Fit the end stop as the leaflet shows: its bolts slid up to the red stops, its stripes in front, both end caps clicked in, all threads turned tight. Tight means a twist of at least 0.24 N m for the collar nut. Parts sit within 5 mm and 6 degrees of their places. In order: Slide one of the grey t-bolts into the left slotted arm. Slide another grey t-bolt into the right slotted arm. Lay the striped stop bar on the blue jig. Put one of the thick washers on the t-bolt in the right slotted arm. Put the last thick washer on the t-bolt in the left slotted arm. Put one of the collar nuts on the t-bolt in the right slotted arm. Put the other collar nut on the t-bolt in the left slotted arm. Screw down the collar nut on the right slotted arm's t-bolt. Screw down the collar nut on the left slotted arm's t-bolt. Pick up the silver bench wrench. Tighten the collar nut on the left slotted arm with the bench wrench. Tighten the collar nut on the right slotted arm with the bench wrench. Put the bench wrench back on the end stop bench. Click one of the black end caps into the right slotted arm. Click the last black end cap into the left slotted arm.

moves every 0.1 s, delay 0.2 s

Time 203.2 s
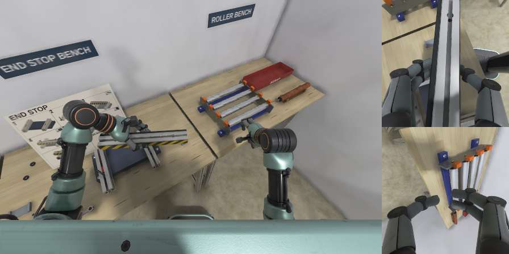C554 R560632340502577564469440574020t500481630i512518630m488518631e562629235 L459624329552582524532507406045t500531645i512469647m488469647e414623254 E500554

L521497505498486493500
L509497501499493496500
hold
hold
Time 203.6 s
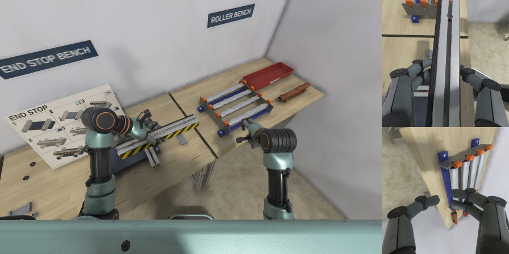C554 R560632340502577564469440574020t500481630i512518630m488518631e562629235 L467623332553579531550500413045t500531645i512469647m488469647e431627252 E500554

hold
hold
hold
L500498498
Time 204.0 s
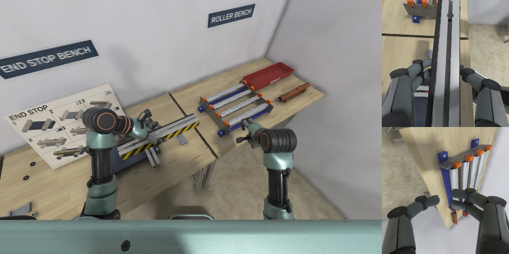C554 R560632340502577564469440574020t500481630i512518630m488518631e562629235 L467623332554579531550500413045t500531645i512469647m488469647e431627252 E500554

L500499498
hold
hold
hold
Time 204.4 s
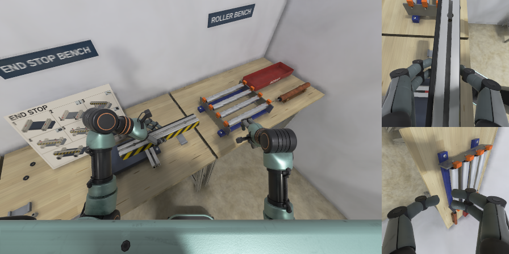C554 R560632340502577564469440574020t500481630i512518630m488518631e562629235 L467624332554579531550500413045t500531645i512469647m488469647e431627252 E500554

B499503500
B495513500
L499497498501500500500 B490528501
B485542502
B482552502
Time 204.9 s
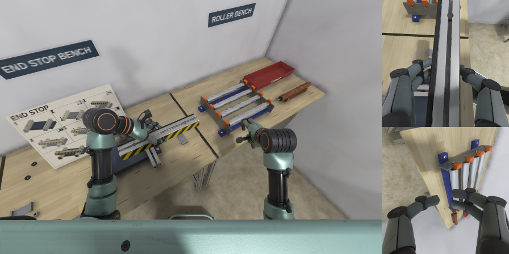C554 R559632340501577564470440574020t500481630i512518630m488518631e561629235 L466623331553579531550501413045t500531645i512469647m488469647e430627251 E500554

B479557502
B479558502
B481554502
B484546501
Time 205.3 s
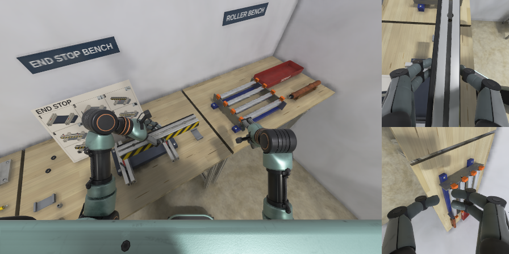C554 R561631340502577564469440574020t500481630i512518630m488518631e566629236 L467624332554578531550501413045t500531645i512469647m488469647e435627253 E500554

B488534501
B493519501
hold
hold
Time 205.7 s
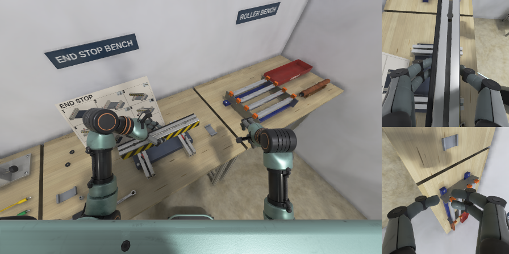C554 R562631340502577564469440574020t500481630i512518630m488518631e565629236 L468624332554578531550500413045t500531645i512469647m488469647e435627253 E500554

hold
hold
hold
hold
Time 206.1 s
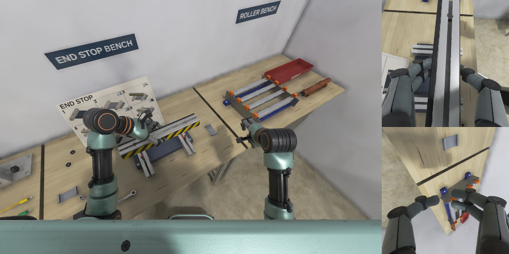C554 R560632340501577564469440574020t500481630i512518630m488518631e561629235 L467624332553579531550501413045t500531645i512469647m488469647e430627251 E500554

hold
hold
hold
L501504499
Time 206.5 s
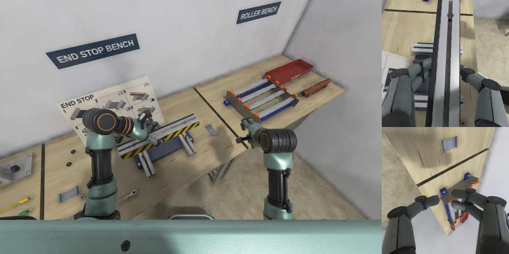C554 R561632340502577564469440574020t500481630i512518630m488518631e562629235 L467624332554578531550501413045t500531645i512469647m488469647e432627252 E500554

L500511499
L500521498
L501527499500499500500
L501524499
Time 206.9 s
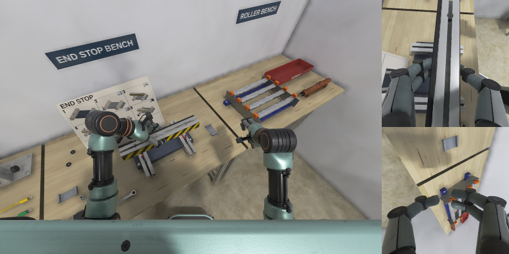C554 R560632340502577564469440574020t500481630i512518630m488518631e562629235 L467630332554579531550500413045t500531645i512469647m488469647e432628248 E500554

L500517499
L500507498
hold
L500497498500500500500
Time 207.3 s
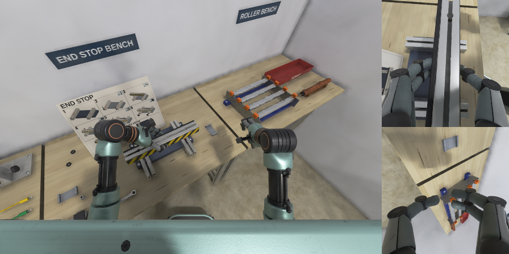C554 R560632340502577564469440574020t500481630i512518630m488518631e562629235 L467638332553579531550500414045t500531645i512469647m488469647e433628243 E500554

hold
L500497499
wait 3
Lt500473491i500523493m500523493
hold
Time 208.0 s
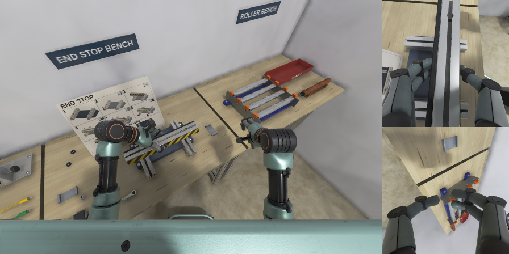C554 R560632340502577564469440574020t500481630i512518630m488518631e562629235 L467637332553579531550500414045t500532645i512469647m488469647e434628243 E500554

hold
hold
hold
L499497499
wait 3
L500498498
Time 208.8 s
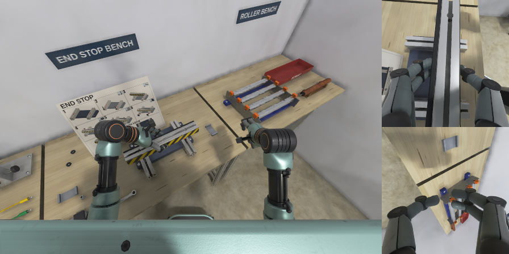C554 R560632340502577564469440574020t500481630i512518630m488518631e562629235 L467637332553579531550500414045t500532645i512469647m488469647e433628244 E500554

L499500498501500500500
L499502498
L499502498501500500500
L500502498
L500503498501500500500
L500503498
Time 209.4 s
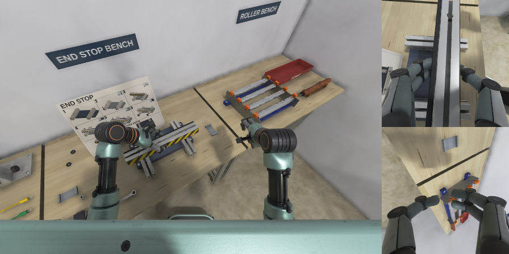C554 R560632340502577564469440574020t500481630i512518630m488518631e562629235 L467639332553578532550501414045t500532645i512469647m488469647e433628242 E500554

L500502498
L500502499
L500502499
hold
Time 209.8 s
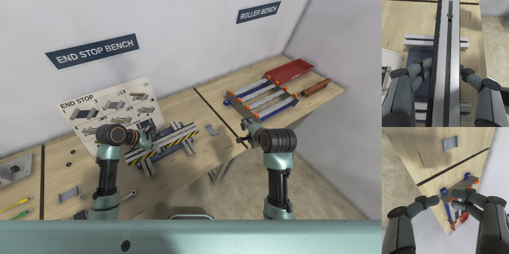C554 R560632340502577564469440574020t500481630i512518630m488518631e562629235 L467641332553578532550502414045t500532645i512469647m488469647e433629241 E500554

L500499498
hold
hold
hold
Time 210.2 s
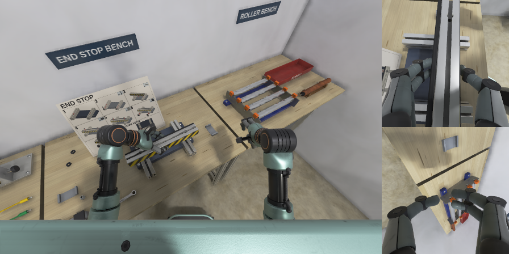C554 R560632340502577564469440574020t500481630i512518630m488518631e562629235 L467642332553578532550502414045t500532645i512469647m488469647e433629240 E500554

L499502499
L499508499
L500514498
L500517498
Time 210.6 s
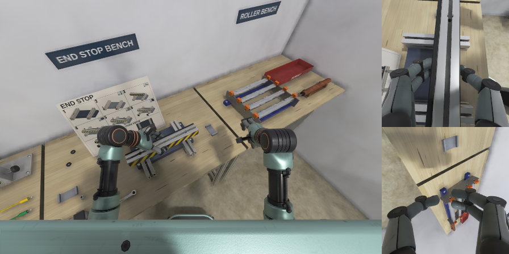C554 R560632340502577564469440574020t500481630i512518630m488518631e562629235 L467645332553578532550502414045t500532645i512469647m488469647e433629239 E500554

L500515498
L499512498
L500505499
hold
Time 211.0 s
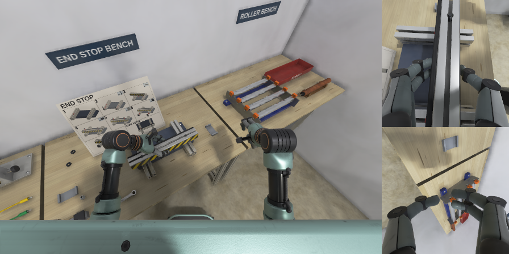C554 R560632340502577564469440574020t500481630i512518630m488518631e562629235 L467652332553578532550502414045t500532645i512469647m488469647e434629237 E500554

L500497499
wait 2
L500499499
L500501499
L500503499
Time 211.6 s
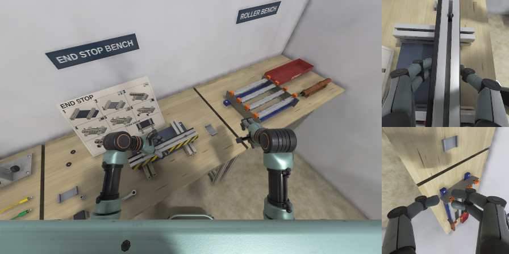C554 R560632340502577564469440574020t500481630i512518630m488518631e562629235 L467652332553578532550502414045t500532645i512469647m488469647e434629237 E500554

L500503498
L500503498
L499503498
hold
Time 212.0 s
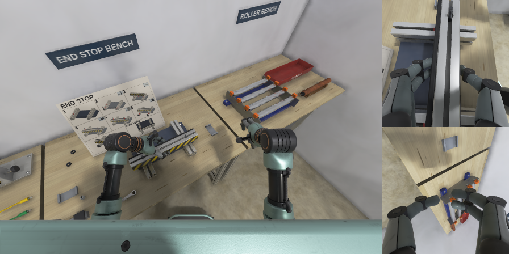C554 R560632340502577564469440574020t500481630i512518630m488518631e562629235 L467654332553578533550502414045t500532645i512469647m488469647e434629236 E500554

L500497498
hold
L500498499
hold
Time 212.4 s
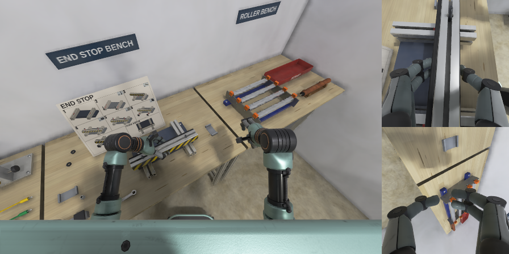C554 R560632340502577564469440574020t500481630i512518630m488518631e562629235 L467654332553578532550501414045t500532645i512469647m488469647e434629236 E500554

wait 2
L500499499t500486497i500512497m500512497
Lt500500501i500501500m500501500
Lt500502500i500499500m500499500
Lt500503500i500497500m500497500
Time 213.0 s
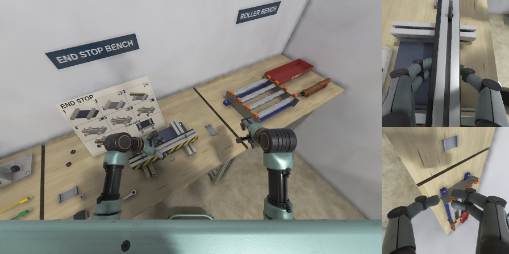C554 R560632340502577564469440574020t500481630i512518630m488518631e562629235 L467654332553578532550501414049t500534646i512468647m488468647e434629236 E500554

Lt500503499i500496500m500496500
Lt500507500i500492500m500492500
Lt500508500i500492500m500492500
hold
hold
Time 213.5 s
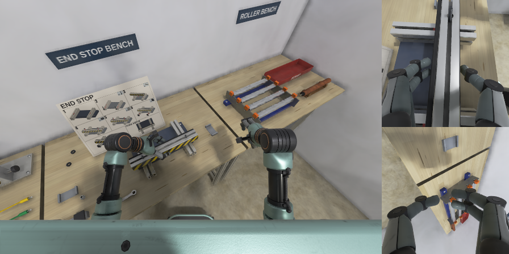C554 R560632340502577564469440574020t500481630i512518630m488518631e562629235 L467654332553578533550502414061t500540645i512461647m488461647e434629236 E500554

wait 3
Lt500499500i500501500m500501500
L499498499501501501500
L499493499
L500486499500500500500
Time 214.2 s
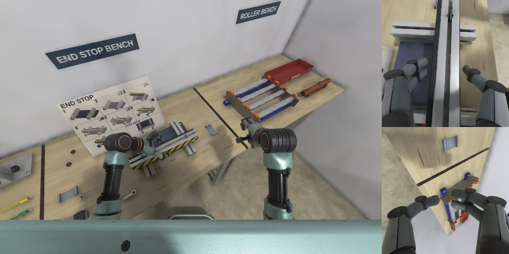C554 R560632340502577564469440574020t500481630i512518630m488518631e562629235 L467654332553578533550502413067t500543645i512459647m488459647e434629236 E500554

L499473499
L493463499498499500500
L475470499493496501500
L456481498488493502500
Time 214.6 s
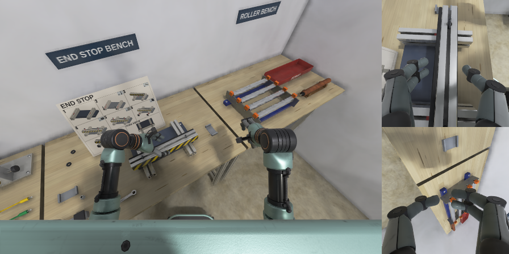C554 R560632340502577564469440574020t500481630i512518630m488518631e562629236 L465642332552579532551501414066t500542645i512459647m488459647e431628240 E500554

L445491497485491502500
L442495496484489502500
L443498496485488502500
L444499495486488503500
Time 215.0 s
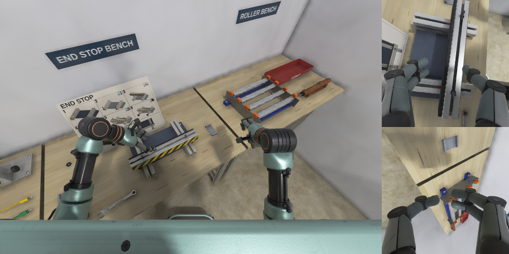C554 R561632340502577564469440574020t500481630i512518630m488518631e563629235 L443639331546586521563485424066t500542645i512459647m488459647e404620246 E500554

L446501493488488505500
L446503492489488506500
L445506492489488507500
L446509492490489507500
